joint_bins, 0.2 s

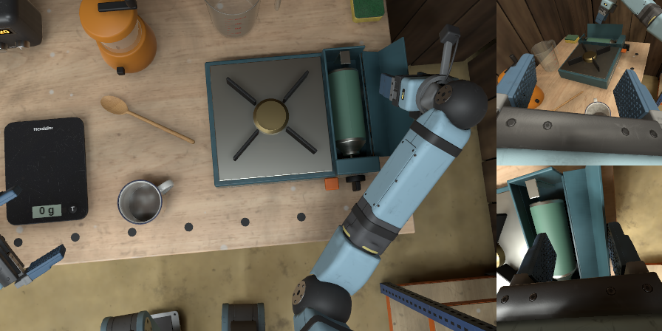R joints 31 2 34 87 8 -95 151, 659 -507 156, 46 16 -87, 0 -98 -18, 63. L joints 17 43 -36 134 59 -27 149, 451 102 358, 46 -88 -7, -83 -41 -37, 94. Torso joints 485. Camera 430 -190 1030, 12 -2 -99, -9 -100 1

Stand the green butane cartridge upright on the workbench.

119 112 122 141 126 144 136 172 128 128 128 128 128 128 128 255 128
